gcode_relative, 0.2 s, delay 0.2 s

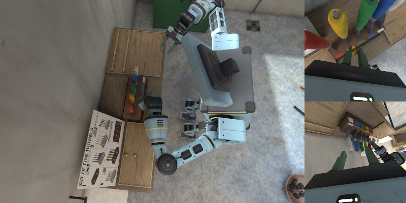R 392 -241 308, 50 57 -65, -75 66 0, 56. L 501 70 190, 36 -34 -87, -68 -73 1, 19. Base. Camera 425 428 1282, 1 -31 -95, -99 -11 2

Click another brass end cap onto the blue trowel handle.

T2 G91 G1 X6.0 Y-23.0 Z21.3 A0.0 B0.1 C7.9 S0.0
